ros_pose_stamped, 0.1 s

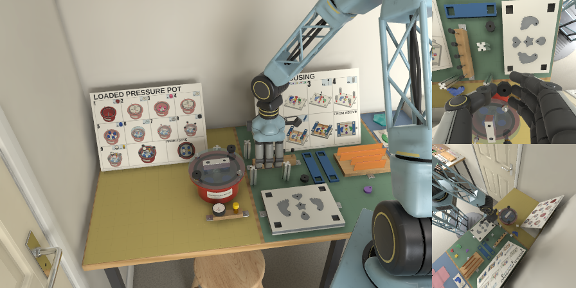R 504 -293 167, -1 0 -100, -55 83 1, 26, tips 0 -25 176, 30 19 177, 0 24 178, -30 20 177. Camera 137 536 974, 43 -64 -64, -85 -53 -4
pose: {position: {x: 0.5044, y: -0.2930, z: 0.1669}, orientation: {x: 0.287, y: -0.958, z: -0.003, w: 0.005}}
gripper: {position: 0.0257}
thumb: {thumb_x: 0.0000, thumb_y: -0.0253, thumb_z: 0.1758}
index: {index_x: 0.0303, index_y: 0.0191, index_z: 0.1771}
middle: {middle_x: 0.0000, middle_y: 0.0237, middle_z: 0.1783}
ring: {ring_x: -0.0303, ring_y: 0.0197, ring_z: 0.1773}

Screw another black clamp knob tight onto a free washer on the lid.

pose: {position: {x: 0.5515, y: -0.2589, z: 0.1753}, orientation: {x: 0.360, y: -0.933, z: -0.001, w: 0.003}}
gripper: {position: 0.0110}
thumb: {thumb_x: 0.0000, thumb_y: -0.0209, thumb_z: 0.1748}
index: {index_x: 0.0303, index_y: 0.0187, index_z: 0.1770}
middle: {middle_x: 0.0000, middle_y: 0.0176, middle_z: 0.1765}
ring: {ring_x: -0.0303, ring_y: 0.0190, ring_z: 0.1774}
